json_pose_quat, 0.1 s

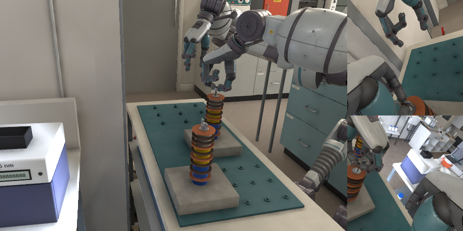R 592 -435 262, 0 0 -100, 99 13 0, 43, tips 21 14 153, 22 101 155, 8 54 92. L 669 -256 219, 2 -2 -100, -13 99 -3, 2, tips 25 -41 133, 27 -72 135, 9 -55 81. Camera 1363 349 506, -60 -70 -39, -77 64 3
{"right": {"position": [0.592, -0.435, 0.262], "rotation": [0.002, 0.661, 0.750, 0.001], "gripper": 0.043, "thumb": [0.021, 0.014, 0.153], "index": [0.022, 0.101, 0.155], "middle": [0.008, 0.054, 0.092]}, "left": {"position": [0.669, -0.256, 0.219], "rotation": [0.007, -0.066, 0.998, -0.013], "gripper": 0.002, "thumb": [0.025, -0.041, 0.133], "index": [0.027, -0.072, 0.135], "middle": [0.009, -0.055, 0.081]}}

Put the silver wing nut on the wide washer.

{"left": {"position": [0.669, -0.256, 0.217], "gripper": 0.000, "thumb": [0.024, -0.043, 0.132], "index": [0.028, -0.070, 0.134]}}
